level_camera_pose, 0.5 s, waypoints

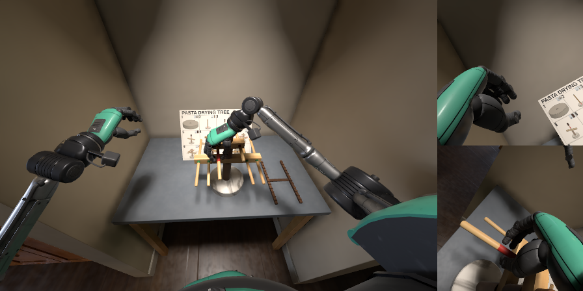R 1 392 373, 1 100 2, -100 1 -9, 18, tips 14 30 125, 23 64 125, 6 63 126, -10 42 59, -22 40 53. L -265 270 400, 20 63 75, -3 77 -63, 20, tips 15 -30 125, 21 -64 125, 4 -64 125, -12 -65 122, -28 -67 109. Base. Head -15 40. Camera 672, 0 67 74, 100 -1 0
R500598343501600502400501491018t500500500i500500500m500500500r500500500l500500500 L434567350520563575497577437020t500500500i500500500m500500500r500500500l500500500 B500500500 E500500

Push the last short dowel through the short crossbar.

R501599333501600506400502491019r500498507l500499505 Lt500501500i500499500
